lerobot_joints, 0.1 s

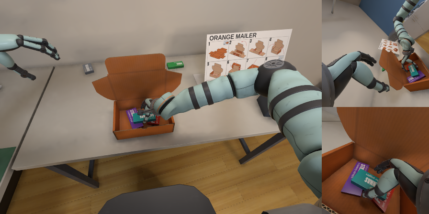R joints 79 38 -97 103 43 -56 135, 480 4 50, -4 41 -91, 100 1 -4, 66, tips 12 0 104, 17 78 106, 3 78 106. L joints 53 91 -37 109 -56 54 119, 461 240 346, 18 -38 -91, -38 82 -42, 69, tips 13 2 104, 18 -80 105, 3 -80 105. Torso joints 287. Base. Head -8 49. Camera 112 -10 587, 59 -10 -80, -15 -99 1
{"right_j1.pos": 78.9, "right_j2.pos": 38.2, "right_j3.pos": -96.9, "right_j4.pos": 102.6, "right_j5.pos": 43.2, "right_j6.pos": -56.0, "right_j7.pos": 134.8, "right_grip.pos": 82, "right_thumb_x.pos": 12.3, "right_thumb_y.pos": 0.0, "right_thumb_z.pos": 104.3, "right_index_x.pos": 17.5, "right_index_y.pos": 78.5, "right_index_z.pos": 105.6, "right_middle_x.pos": 3.2, "right_middle_y.pos": 78.4, "right_middle_z.pos": 105.6, "left_j1.pos": 53.4, "left_j2.pos": 91.2, "left_j3.pos": -36.5, "left_j4.pos": 108.7, "left_j5.pos": -55.6, "left_j6.pos": 54.4, "left_j7.pos": 119.1, "left_grip.pos": 86, "left_thumb_x.pos": 12.7, "left_thumb_y.pos": 1.8, "left_thumb_z.pos": 104.3, "left_index_x.pos": 17.6, "left_index_y.pos": -80.1, "left_index_z.pos": 105.2, "left_middle_x.pos": 3.2, "left_middle_y.pos": -80.3, "left_middle_z.pos": 105.4, "t1.pos": 287.1, "forward.pos": 0.0, "left.pos": 0.0, "turn_left.pos": 0.0, "pan.pos": -8.5, "tilt.pos": 48.5}

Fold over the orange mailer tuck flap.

{"right_j1.pos": 84.8, "right_j2.pos": 41.7, "right_j3.pos": -97.1, "right_j4.pos": 107.7, "right_j5.pos": 48.8, "right_j6.pos": -57.1, "right_j7.pos": 134.6, "right_grip.pos": 82, "right_thumb_x.pos": 12.4, "right_thumb_y.pos": -0.7, "right_thumb_z.pos": 104.2, "right_index_x.pos": 17.4, "right_index_y.pos": 78.4, "right_index_z.pos": 105.6, "right_middle_x.pos": 3.3, "right_middle_y.pos": 78.6, "right_middle_z.pos": 105.6, "left_j1.pos": 53.5, "left_j2.pos": 91.3, "left_j3.pos": -36.5, "left_j4.pos": 108.8, "left_j5.pos": -55.6, "left_j6.pos": 54.5, "left_j7.pos": 119.2, "left_grip.pos": 86, "left_thumb_x.pos": 12.7, "left_thumb_y.pos": 1.1, "left_thumb_z.pos": 104.3, "left_index_x.pos": 17.6, "left_index_y.pos": -80.3, "left_index_z.pos": 105.2, "left_middle_x.pos": 3.3, "left_middle_y.pos": -79.9, "left_middle_z.pos": 105.2, "t1.pos": 286.2, "forward.pos": 0.0, "left.pos": 0.1, "turn_left.pos": 0.0, "pan.pos": -8.5, "tilt.pos": 48.5}
